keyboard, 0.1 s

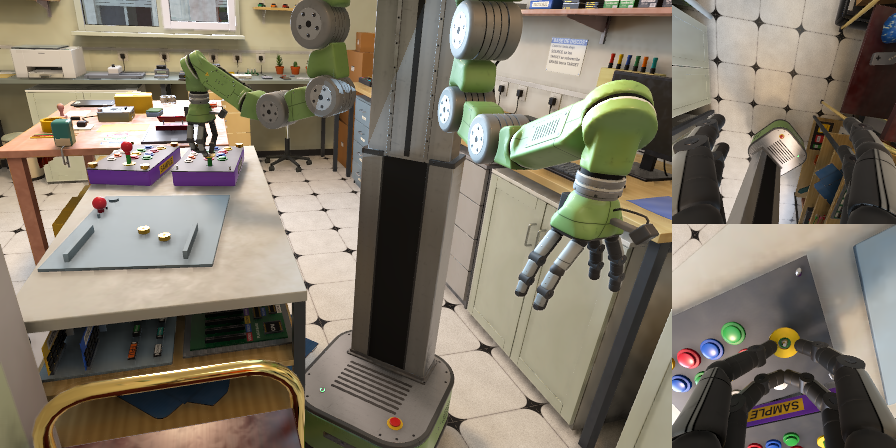R -407 394 1414, 0 100 0, -27 0 -96, 18, tips 18 -15 146, 18 20 147, -18 5 142, -18 -5 142. L 365 355 588, 0 100 0, -93 0 -37, 126, tips 18 74 147, 18 -74 147, -18 -74 147, -18 74 147. Base. Camera 494, 1 41 91, 100 -3 0

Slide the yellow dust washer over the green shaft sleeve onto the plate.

R> f2 x15
